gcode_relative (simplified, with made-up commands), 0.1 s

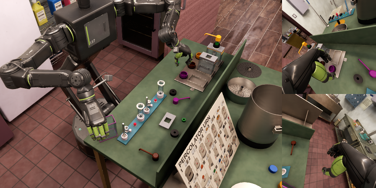R 541 -397 265, 1 0 -100, 93 -37 1, 50, tips 15 14 124, 21 79 125, 4 80 125, -12 80 122, -27 82 109. L 508 236 184, 0 1 -100, -58 -81 0, 44, tips 15 -17 124, 23 -76 125, 6 -76 125, -10 -40 66, -21 -39 60. Base. Camera 1033 -721 1066, -45 52 -73, 76 65 -1

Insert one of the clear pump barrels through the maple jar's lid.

T1 G91 G1 X0.0 Y0.0 Z0.0 A0.0 B0.0 C0.0 S50.6
T2 G91 G1 X-5.5 Y-22.6 Z-0.3 A0.1 B0.0 C-4.4 S46.0
T2 M100 (index) 0.0 -1.0 0.0
